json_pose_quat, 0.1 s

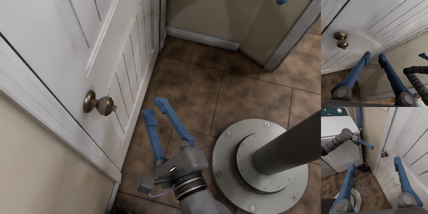R 422 -84 1250, 51 70 -50, 86 -45 25, 124. L 567 157 1080, 53 -83 -14, -52 -46 72, 28. Camera 525 363 1663, 5 -34 -94, -98 -19 1
{"right": {"position": [0.422, -0.084, 1.250], "rotation": [0.160, -0.706, -0.501, -0.475], "gripper": 0.124}, "left": {"position": [0.567, 0.157, 1.080], "rotation": [0.516, 0.753, -0.072, 0.402], "gripper": 0.028}}

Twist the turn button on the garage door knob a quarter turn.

{"left": {"position": [0.586, 0.152, 1.048], "rotation": [0.558, 0.709, 0.010, 0.431]}}
